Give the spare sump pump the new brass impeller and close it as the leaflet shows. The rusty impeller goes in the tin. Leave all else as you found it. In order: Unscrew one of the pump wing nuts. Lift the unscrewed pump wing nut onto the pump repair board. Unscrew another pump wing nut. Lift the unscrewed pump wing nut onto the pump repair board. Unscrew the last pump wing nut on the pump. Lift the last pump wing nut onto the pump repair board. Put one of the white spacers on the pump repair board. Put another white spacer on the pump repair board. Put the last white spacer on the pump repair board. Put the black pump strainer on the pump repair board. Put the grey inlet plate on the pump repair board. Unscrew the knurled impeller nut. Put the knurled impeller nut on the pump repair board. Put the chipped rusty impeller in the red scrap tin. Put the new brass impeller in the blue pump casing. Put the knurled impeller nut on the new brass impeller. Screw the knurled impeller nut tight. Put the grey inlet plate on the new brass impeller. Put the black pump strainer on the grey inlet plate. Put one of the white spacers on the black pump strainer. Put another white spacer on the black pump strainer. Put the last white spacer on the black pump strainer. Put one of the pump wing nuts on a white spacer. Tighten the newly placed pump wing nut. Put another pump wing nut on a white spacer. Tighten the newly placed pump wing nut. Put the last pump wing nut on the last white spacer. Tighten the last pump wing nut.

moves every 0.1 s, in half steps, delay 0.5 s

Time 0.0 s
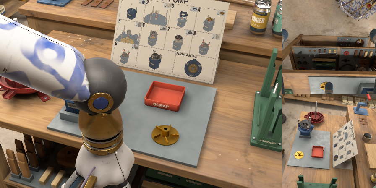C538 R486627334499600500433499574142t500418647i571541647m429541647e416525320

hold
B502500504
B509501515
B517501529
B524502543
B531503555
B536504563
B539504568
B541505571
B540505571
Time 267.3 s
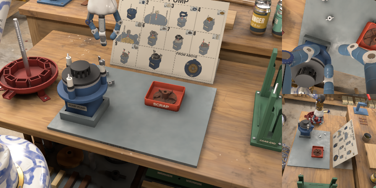C538 R473628482500600499588500453038t500473647i524514647m476513646e434547413

R500584500501486498500
R500558500
R498530499
R501510498
R501500498502498501500
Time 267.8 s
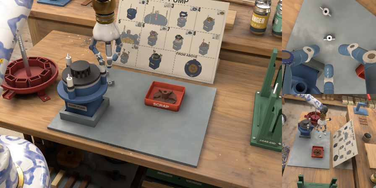C538 R473657490500600499596500471038t500473647i524514647m476513646e438561424

hold
R500500500500500500500
hold
R501502498
R504504497
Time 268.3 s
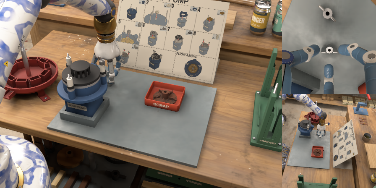C538 R473670490500600499597500477038t500473647i524514647m476513646e440566428

R503508499
R500510500
R500510500
R500510500
R500510500
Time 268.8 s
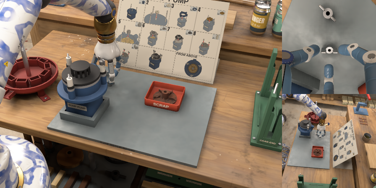C538 R473671490500600500597500478038t500473647i524514647m476513646e440566427

R500508500
R500508500
R500510500
R500510500
R500508500
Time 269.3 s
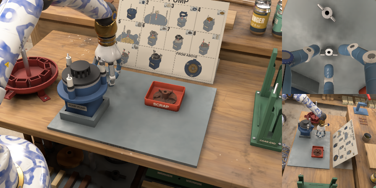C538 R473673489500600500597500478038t500473647i524514647m476513646e440568428

hold
R500502500
hold
hold
Rt500503500i497499500m502499500
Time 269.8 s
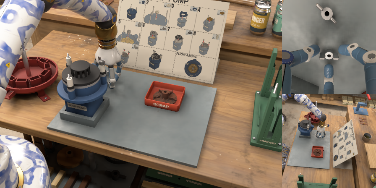C538 R473676489500600500597500478038t500473647i524514647m476513646e441569429

Rt500508500i493496500m507496500
Rt500512500i489494500m510495500
Rt500511500i490494500m510494500
Rt500503499i495497498m504498499
Rt500502500i498499500m501499500
Rt500503499i497498499m504498499
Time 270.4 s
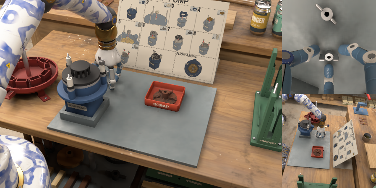C538 R473677490500600500597500478037t500474647i523513647m477513646e441570429

Rt500508497i491495496m509495496
Rt500511495i486492492m514492492
Rm514492492
R501496498
R501484498
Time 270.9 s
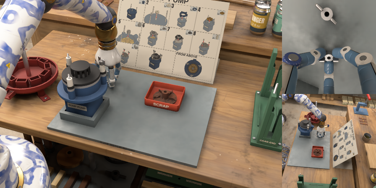C538 R473677490500600500597500478016t500485646i513508646m485508647e441570429

R500466500500498500500i487494493
R500440500500490500500
R500416500500476500500
R498404499500448500500
R498400499498420499500
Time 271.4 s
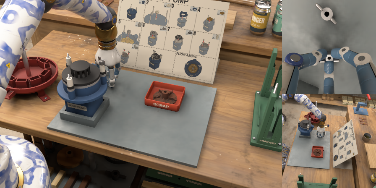C538 R473676489500600500597500478011t500488646i511506646m487507646e441569429

R498400499498408499500
R499400497498406499500
R495400488497404501500
R491404475497404501500
R481418456498406499500
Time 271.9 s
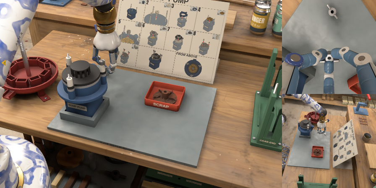C538 R473659489500600501600500499010t500488646i511506646m487507646e440560423

R470434437498406499500
R462456423497404501500
R458476412497404501500i487495493
R458490409497406501500
R457498407497406501500
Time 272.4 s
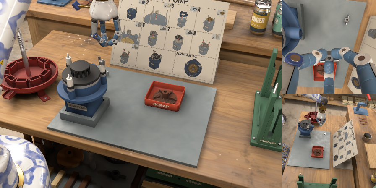C538 R472631487500600500563500578010t500488646i511506646m487507646e441549413

R455502406496404500500
R456500408496406500500
R457500414497418501500
R463504424497438501500
R475514446497464501500
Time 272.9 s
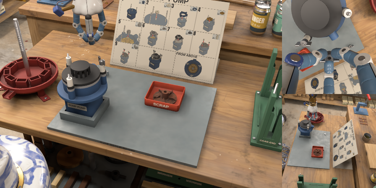C538 R463620466501600501477499597010t500488646i511506646m487507646e436533391

R486522470497486501500
R495518488497496501500
hold
hold
hold
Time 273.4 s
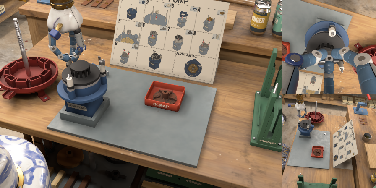C538 R452621442501600501415500552010t500488646i511506646m487507646e424525371

R500502500
R500506500
R500510500
R501510498
R501510498i487496493m514492492
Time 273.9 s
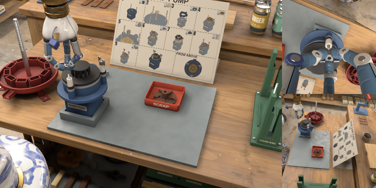C538 R450624438501600500411501547010t500488646i511506646m487507646e423525370

R501510498502500501500
R501510498
R500510500
R502510501
R500510500
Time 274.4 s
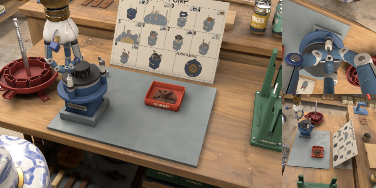C538 R450626437500600500412501547010t500488646i511506646m487507646e423525370

R500510500
R500510500
R500508500
R499504502
R499502502
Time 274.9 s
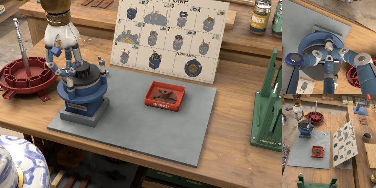C538 R450629437500600500412500547010t500488646i511507646m487507646e424525371

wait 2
R499502502500518500500
R498502504500542500500
R498502504500568500500
R498500504499590502500
R500500504501598503500
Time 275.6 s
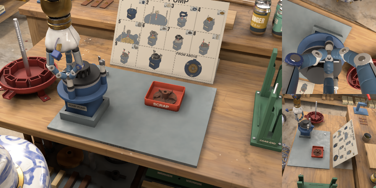C538 R450631437500600500412500547010t500488646i511506646m487507646e425525372

R500502504502600501500
R501500503500600500500
R501500503500600500500
R501502503502600501500
R501500503502600501500
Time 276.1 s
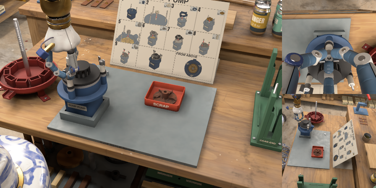C538 R450631437500600500443500582010t500488646i511505646m487507646e425526373

R501500503500600500500i486498494m514494493
R501500503500600500500
R502500501502600501500
R502500501502592501500
R502500501500558500500
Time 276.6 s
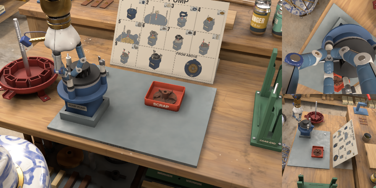C538 R450631437500600500533500594010t500488646i512505645m487507646e424526373

hold
hold
Ri485498493m513492492
Rt500507496i489498495m510494494
Rt500502499i496499499m504498499
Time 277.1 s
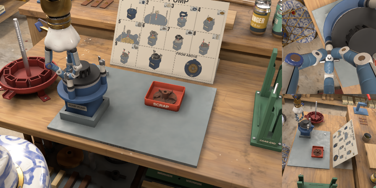C538 R450631438500600500596500530010t500488646i512506646m487507646e424526373

Rt500499500i501500500m500501500
R503498499t500499500i501501500m499501500
R501496498t500498500i502502500m499501500
R501494498t500498500i502502500m498501500
R501492498t500494500i504504500m495503500
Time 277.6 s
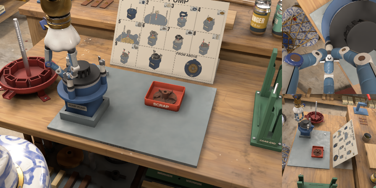C538 R450631438500600500598500521010t500488646i512506646m487507646e424526373

R502492501t500487500i510508500m491505500
R503494504i510509500m493504500
R514496516t500494500i507505500
R524498531i502501500m498501500
R533500531i499499500
R535500519
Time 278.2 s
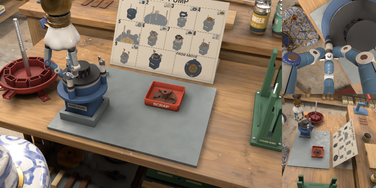C538 R450630438500600500598500521019t500483646i516507646m484509646e424525372

R535500503
R533500488
R525500475
R513500464t500503499
R496500461
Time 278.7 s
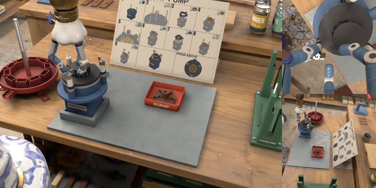C538 R455629443500600499598501522039t500472646i524514646m477513646e427527377

R481500467t500501500
R469500481
R462500495
R464500512t500496502
R472500526500500500500t500495502
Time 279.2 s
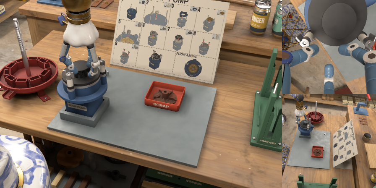C538 R462629439499600500598501521038t500473646i523514646m477513646e428527376

R489502537t500495502
R504500539t500495501
R522500532
R532500521
R537500504t500503499
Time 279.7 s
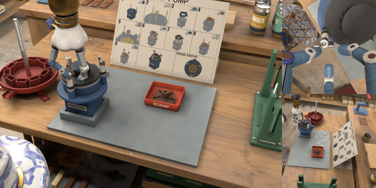C538 R455629435500600500598500521035t500477646i523514646m477513646e424525372

R536500488t500505499
R526500473t500506499
R513500464t500506498
R496500461t500505498
R481500467
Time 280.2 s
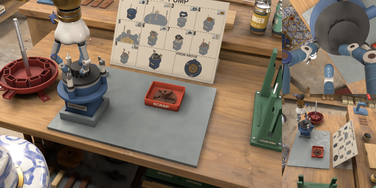C538 R457629444500600500598500521041t500468648i523514646m477513646e428527378

R469500481
R462500495t500498501
R464500512t500496502
R472500526t500494502
R489500537t500494502
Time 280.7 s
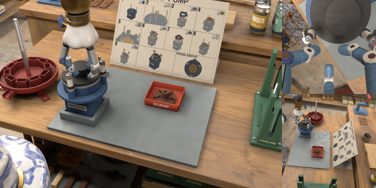C538 R461629437500600500598500521036t500475646i523514646m477513646e427526374

R503500540t500494502
R521500534
R532500521
R537500504t500502500
R536500488t500504499
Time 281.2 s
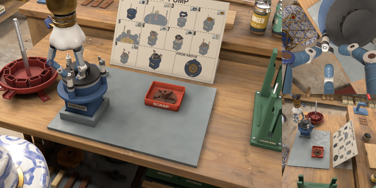C538 R453629437500600500598500521035t500477645i523514646m477513646e424525372

R526500473t500505499
R514500465t500506498
R497500462t500506498
R479500466
R467500480
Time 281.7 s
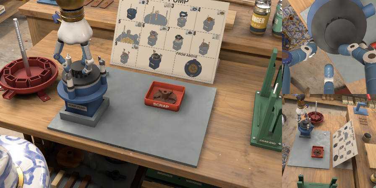C538 R458629444500600500598500521041t500468648i523514646m477513646e428527379

R462500495t500497501
R466502513
R474502527t500494502
R487500536t500494502
R502500539t500493502
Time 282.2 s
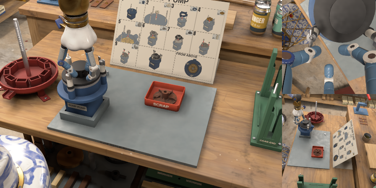C538 R460629435500600500598500521035t500477645i523514646m477513646e426526373

R521500534e525508525
R533500522
R539500503t500502499
R534500487t500504499
R526500473t500506499
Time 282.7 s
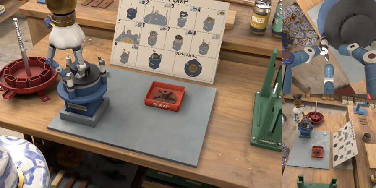C538 R453629439500600500598500521038t500473647i523514646m477513646e425526374

R514500465t500507499
R496500461t500506499
R479500466t500503499
R467500480
R462500498t500498500
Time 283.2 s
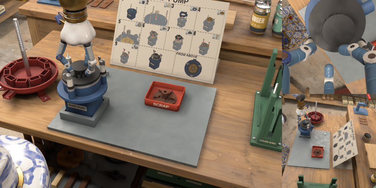C538 R460629443500600500598500521042t500467648i523514646m477513646e430527378

R466500513t500496501
R472502523500496500500t500494502
R474506518500480500500t500493502
R477510508500468500500t500493502
R488508501500476500500
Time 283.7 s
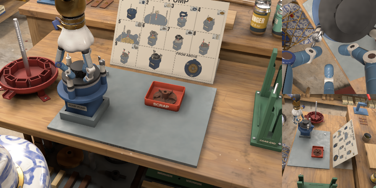C538 R458629435500600500598500521034t500478645i523514646m477513646e425525372

R498504499t500500501
Rt500502499
Rt500502499
Rt500504499i498499500m502499500
R500498500500498500500t500509500i493496500m507496500
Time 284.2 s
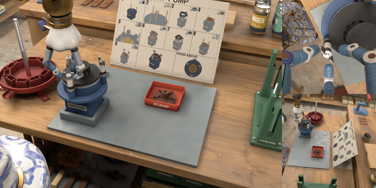C538 R451631438500600500594500534038t500472647i523514646m477513646e425526373

R500498500500496500500t500511500i490494500m510494500
R500500500500500500500t500511500i490494500m510494500
R500500500500506500500t500501499i498499499m502499499
R500500500500514500500t500509497i492495496m509495496
R502500501500526500500t500512495i488493493m513493493
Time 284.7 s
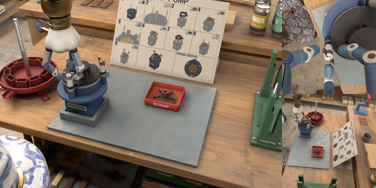C538 R450631438500600500593500538035t500474646i522513646m478513646e425526373

R501500503502560501500t500513495i488493494
R499500502502594501500m511494494
R499498502500608500500
R501498503500610500500
R501500503502610501500
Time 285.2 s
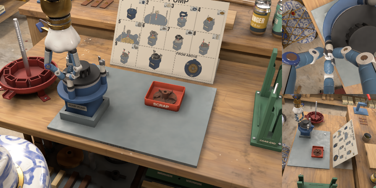C538 R450631437500600500595500532014t500484646i513507645m488507645e425526373

R501500503502612501500
R501500503502612501500
R504500502500604500500
R505498503500564500500
R505500503500522500500
